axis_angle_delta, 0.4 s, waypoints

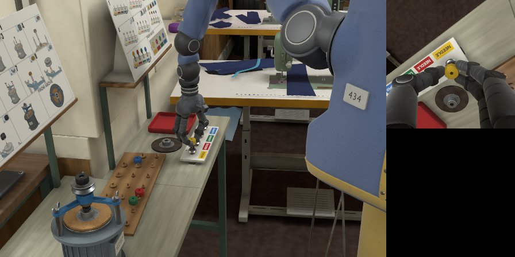R 44 -780 80, 0 0 -100, 100 0 0, 17, tips 0 -21 176, 15 18 178, -15 18 178. Base. Camera 1063 538 936, -55 -71 -44, -78 63 -4

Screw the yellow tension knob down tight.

position: -0.1 0.2 0.1; rotation: -0.01 0.01 -1.00 45.7; gripper: 0.2; thumb: 0.0 2.2 -1.0; index: 0.0 -2.0 -0.8; middle: 0.0 -1.6 -0.6
base: 0.0 0.0 0.0
